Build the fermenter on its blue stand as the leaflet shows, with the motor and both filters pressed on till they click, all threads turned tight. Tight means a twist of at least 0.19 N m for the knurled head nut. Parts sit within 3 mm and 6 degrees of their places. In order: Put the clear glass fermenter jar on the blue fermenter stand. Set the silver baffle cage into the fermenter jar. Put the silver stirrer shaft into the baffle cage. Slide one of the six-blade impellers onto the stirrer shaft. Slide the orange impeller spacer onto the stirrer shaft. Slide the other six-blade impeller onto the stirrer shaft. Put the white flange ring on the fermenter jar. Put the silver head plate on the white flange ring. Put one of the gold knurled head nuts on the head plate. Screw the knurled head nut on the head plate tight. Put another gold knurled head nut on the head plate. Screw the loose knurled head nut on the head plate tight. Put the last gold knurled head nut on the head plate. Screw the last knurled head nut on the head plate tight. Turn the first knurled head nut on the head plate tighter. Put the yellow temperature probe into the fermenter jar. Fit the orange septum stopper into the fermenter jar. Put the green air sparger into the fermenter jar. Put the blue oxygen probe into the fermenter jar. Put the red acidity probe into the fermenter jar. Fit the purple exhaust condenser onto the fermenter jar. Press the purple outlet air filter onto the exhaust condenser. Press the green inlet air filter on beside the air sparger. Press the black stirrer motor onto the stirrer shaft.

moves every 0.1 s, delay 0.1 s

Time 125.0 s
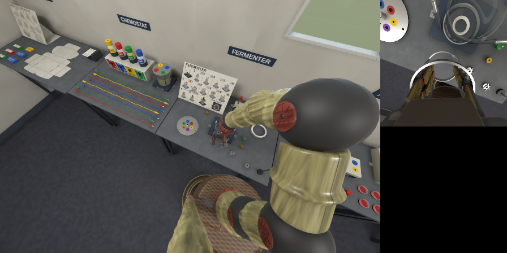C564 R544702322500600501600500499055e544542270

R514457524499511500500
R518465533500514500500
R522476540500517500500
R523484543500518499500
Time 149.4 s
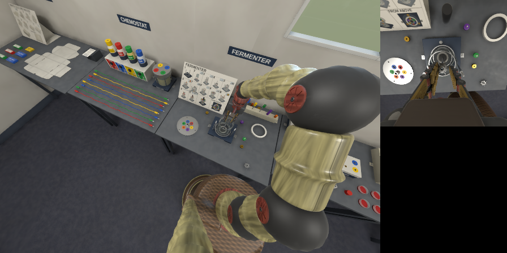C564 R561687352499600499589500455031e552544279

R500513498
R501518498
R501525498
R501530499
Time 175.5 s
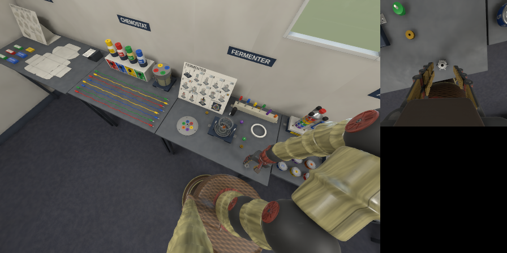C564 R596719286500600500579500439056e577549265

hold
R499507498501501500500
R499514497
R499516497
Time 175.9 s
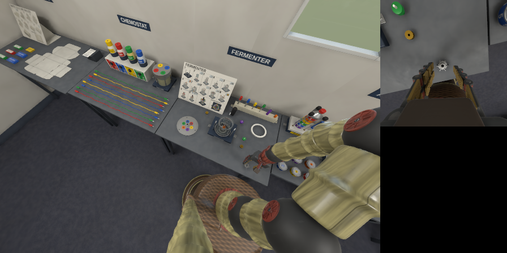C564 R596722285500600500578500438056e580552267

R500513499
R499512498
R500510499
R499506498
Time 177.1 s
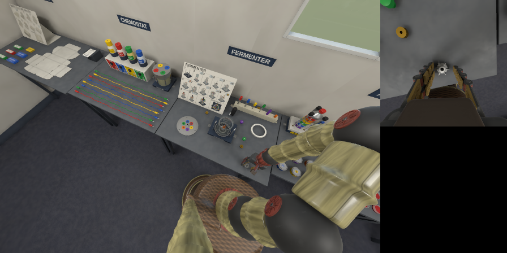C564 R595729285500600501578501438052e583557270

hold
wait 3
R500499499500500500497
hold
hold
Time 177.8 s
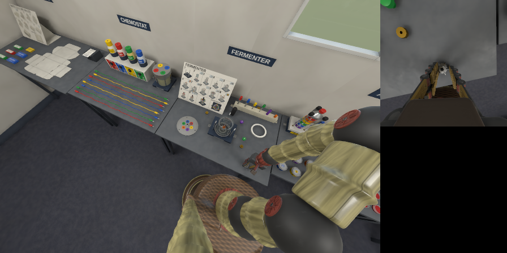C564 R595729285500600501578501438032e583557270

hold
hold
hold
R498488502
R496476506
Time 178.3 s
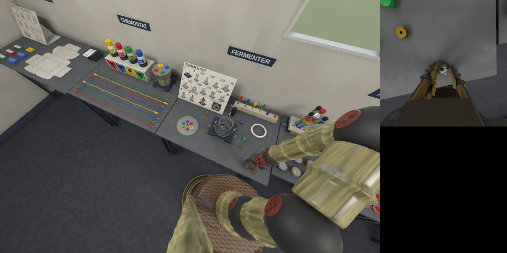C564 R595727285500600501578501438031e581556269

R491468516500499500500
R485465526500498500500
R482464533499497500500
R482465535500497501500
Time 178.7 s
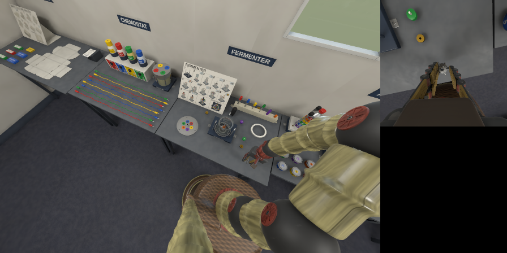C564 R591715293500600501580500439031e573548266

R482465535500497501500
R482464534500497501500
R482464534500497501500
R482464534501497501500
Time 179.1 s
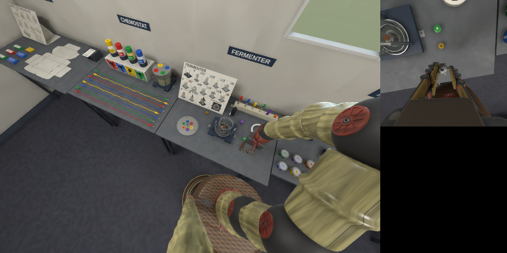C564 R583700308500600500582500443031e563541263

R482465535501497501500
R482466535500496501500
R481470537500496501500
R479476540501497501500
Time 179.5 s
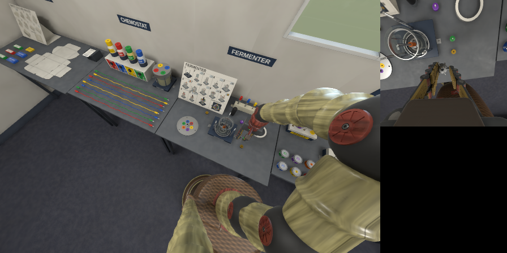C564 R576686323500600500585500447031e556536260

R478486542501497501500
R477493543500496501500
R477497543500496501500
R479498540501496501500
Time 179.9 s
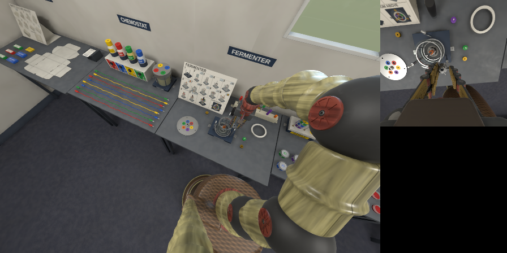C564 R566681342500600500588500452031e553538267

R485503527
R492507514501499500500
R497509504
R500507500
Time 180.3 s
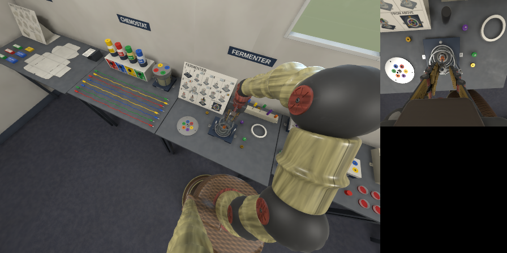C564 R561683352500600500589500455031e551542276

R501505499
hold
hold
hold
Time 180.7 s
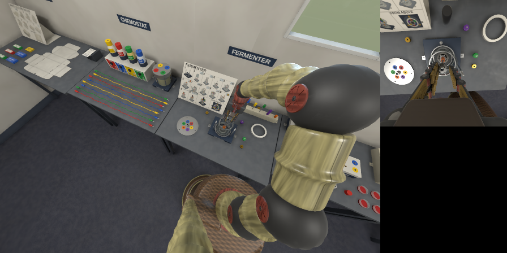C564 R561686352500600500589500455031e551543278

hold
hold
hold
R501498498
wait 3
R501503498
R501508497500500501500
R501509498
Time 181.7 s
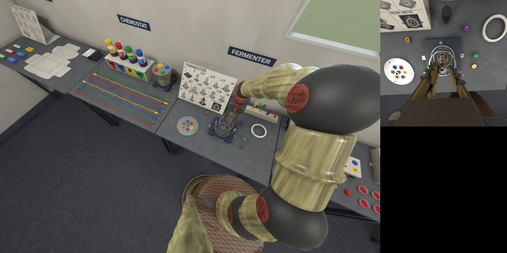C564 R561686352500600500589500455031e552543278

R501508499
R501509499
R500512498
R500518498
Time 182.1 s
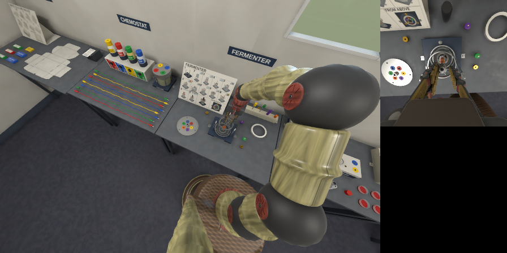C564 R561691352499600500589501455031e552545281

R501524499
R501525499
R501521499
R500515498
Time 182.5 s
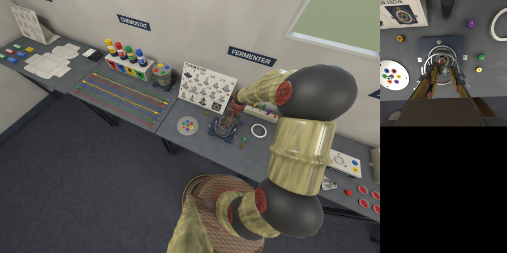C564 R561701352499600500589501455031e553550287

R500510497
R500504498
hold
hold
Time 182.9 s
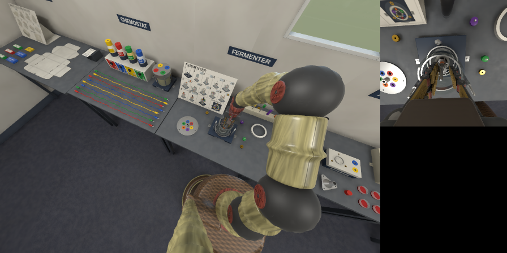C564 R561706352499600500589501455032e553553290

R501499499500500500508
hold
hold
hold
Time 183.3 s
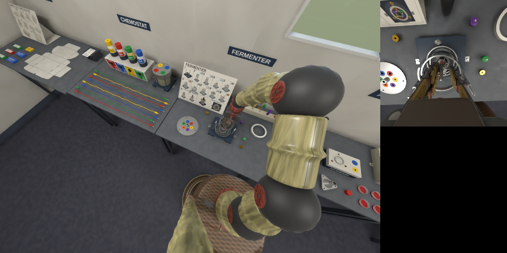C564 R561706352499600500589501455031e553553290

hold
hold
hold
hold
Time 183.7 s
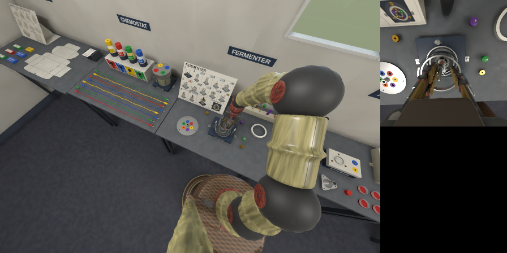C564 R561706352499600500589501455040e553553290

R500493499
R500481499
R501466499
R502454499
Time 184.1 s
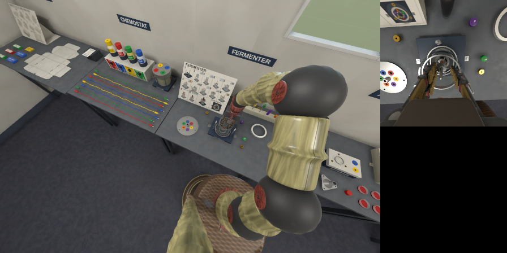C564 R561703351499600500589501455040e553551288

R513456499500499500540
R532470499500499500540
R547489500500500500540
R553502501500500500540
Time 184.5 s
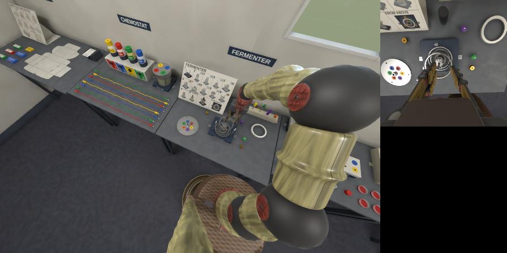C564 R568687352499600501590501456040e555544279

R553512500499500500540
R550520498499500499540
R547525498500500499540
R545528498501500499540
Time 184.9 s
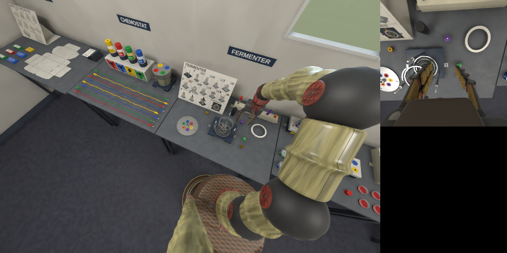C564 R589692352499600500590501455069e565548282

R545530499501500499540
R544532499500499499540
R544533499500499499537
R543532499
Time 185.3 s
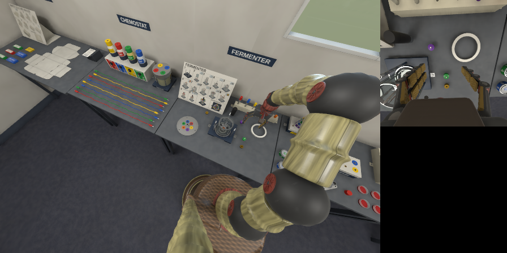C564 R608704352499600500590501456104e577557289

R543531499
R541530499
R533527499
R521522499
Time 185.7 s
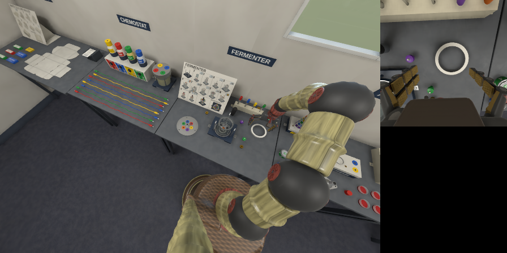C564 R625718351498600500590501456132e589569294

R510514499
R502506499
R500501499
hold
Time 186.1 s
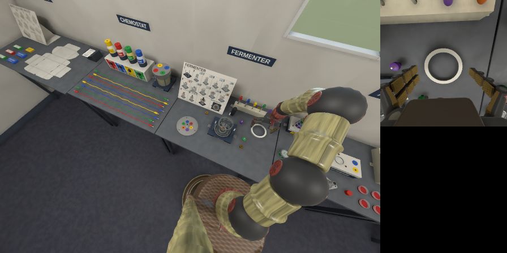C564 R631725351499600500590501456132e593575296

hold
hold
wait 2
R498498500
hold
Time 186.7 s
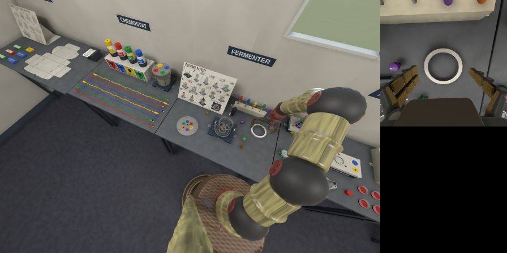C564 R631725351499600500590500456132e593575297

hold
hold
R499504499
R498510498
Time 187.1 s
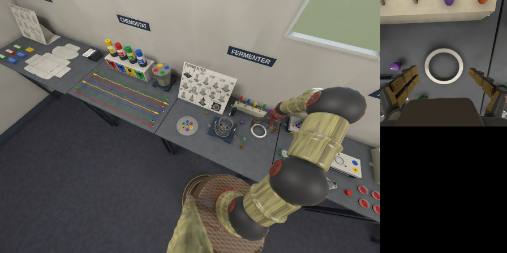C564 R631725351500600500590500456132e593575297

R498513498
R499511499
R500509499
R500508499
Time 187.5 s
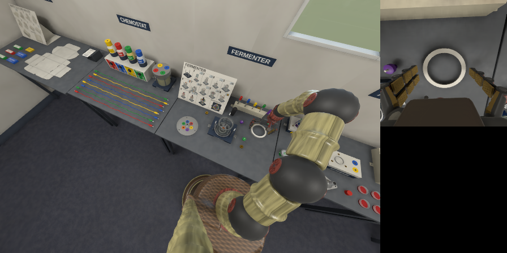C564 R630731351499600500590500456132e594578298

R500504499
hold
R499498499
R499498499501500499482
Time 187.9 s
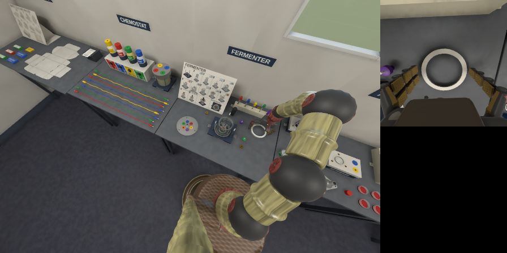C564 R631733351499600500590500456132e595580299

hold
R500499499500500500500
hold
hold
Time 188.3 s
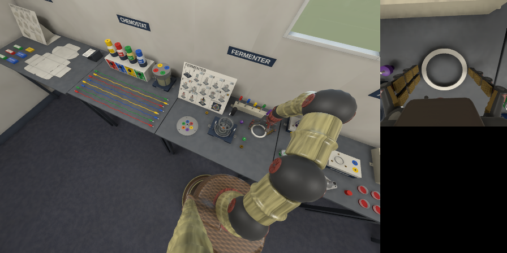C564 R631733351500600500590500456126e595580299

hold
hold
hold
R497487499500500500497
R492475500
